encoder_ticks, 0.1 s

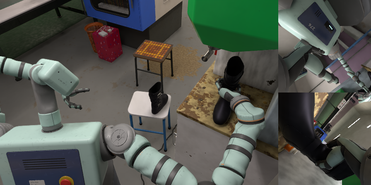R joints -49 53 81 101 -29 49 10, 370 -659 920, 86 -50 -10, 51 86 0, 47, tips 13 13 104, 17 73 107, 4 73 105. L joints 152 59 -118 125 -121 -70 165, 349 -59 914, -16 -99 -5, 99 -16 0, 81, tips 13 10 103, 18 -88 105, 4 -90 105. Torso joints 24. Camera -232 -350 1509, 71 7 -71, 0 -100 -10
1491,2649,2965,3198,1720,2608,2157,47,13,13,104,17,73,107,4,73,105,3781,2718,702,3470,674,1253,3926,81,13,10,103,18,-88,105,4,-90,105,24

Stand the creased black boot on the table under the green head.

1477,2661,2965,3190,1718,2609,2166,32,13,44,94,17,59,107,3,54,101,3780,2719,702,3471,674,1253,3925,81,13,11,103,18,-89,105,4,-90,105,24
